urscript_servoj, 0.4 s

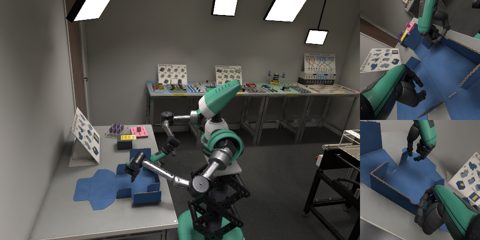R joints 93 13 -91 110 47 -91 93, 432 98 916, 0 1 -100, 100 8 0, 0, tips 18 37 104, 20 51 104, 6 45 62, -10 43 56, -22 42 50. L joints 63 46 -37 85 90 -83 -65, 571 218 951, 23 1 -97, -5 100 0, 2, tips 16 -33 123, 16 -58 124, 7 -44 73, -10 -40 66, -21 -39 59. Torso joints 226. Base. Camera 529 1429 1845, -15 -91 -40, -99 14 7
servoj([1.6187, 0.2223, -1.5886, 1.9162, 0.8198, -1.5819, 1.6163]) # right
rq_move(255) # right
set_thumb([0.018, 0.037, 0.104]) # right
set_index([0.020, 0.051, 0.104]) # right
set_middle([0.006, 0.045, 0.062]) # right
set_ring([-0.010, 0.043, 0.056]) # right
set_little([-0.022, 0.042, 0.050]) # right
servoj([1.0973, 0.7998, -0.6489, 1.4913, 1.5670, -1.4561, -1.1372]) # left
rq_move(248) # left
set_thumb([0.016, -0.033, 0.123]) # left
set_index([0.016, -0.058, 0.124]) # left
set_middle([0.007, -0.044, 0.073]) # left
set_ring([-0.010, -0.040, 0.066]) # left
set_little([-0.021, -0.039, 0.059]) # left
set_torso([0.226])
set_base([0.000, 0.000, 0.0000])

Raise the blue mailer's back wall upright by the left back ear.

servoj([1.6081, 0.2170, -1.6065, 1.9028, 0.8084, -1.5712, 1.6172]) # right
set_thumb([0.020, 0.055, 0.093]) # right
set_index([0.023, 0.036, 0.096]) # right
set_middle([0.006, 0.045, 0.063]) # right
set_ring([-0.010, 0.044, 0.056]) # right
set_little([-0.021, 0.042, 0.050]) # right
servoj([1.1072, 0.8159, -0.6507, 1.4171, 1.5492, -1.3677, -1.2234]) # left
rq_move(235) # left
set_thumb([0.015, -0.031, 0.125]) # left
set_index([0.015, -0.063, 0.126]) # left
set_middle([0.006, -0.044, 0.073]) # left
set_little([-0.021, -0.039, 0.060]) # left
set_torso([0.225])
set_base([0.000, 0.000, -0.0001])
